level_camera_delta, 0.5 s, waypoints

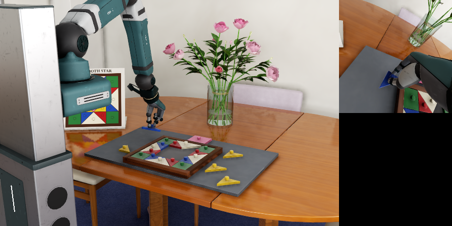R -79 556 1695, -25 97 6, 72 15 68, 3, tips 16 34 124, 16 60 125, 7 44 69. Base. Camera 1338, 0 29 96, 100 1 0

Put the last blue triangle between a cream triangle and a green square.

R552484444478599547497t500503499i501497499m500500500 B500500500
